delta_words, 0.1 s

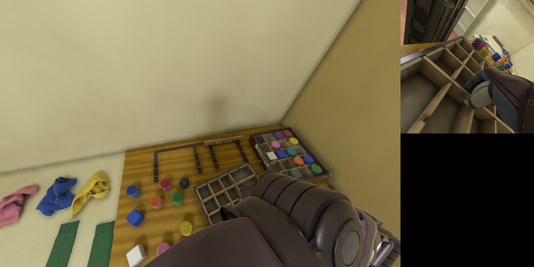R 219 720 152, -3 100 0, -91 -3 -42, 0, tips 12 33 104, 19 45 105, 5 45 105, -9 37 47, -18 36 43. Base. Camera 1586, 0 78 63, 100 0 0

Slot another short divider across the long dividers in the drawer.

R down 6 near 1 tipaway 0 open 1t505532481i497482491m498484490r500500500l500500500
